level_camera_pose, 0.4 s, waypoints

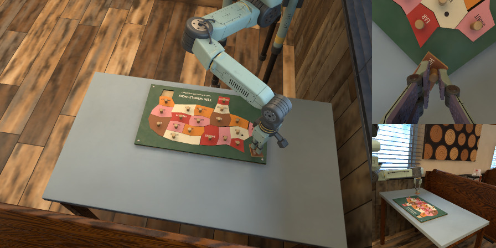R 277 983 494, 0 100 -1, 77 1 64, 12. Base. Camera 1069, 0 86 51, 100 0 0
R569746373500600499577501564012 B500500500

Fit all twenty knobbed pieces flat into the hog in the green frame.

R546746393500600500598500522008
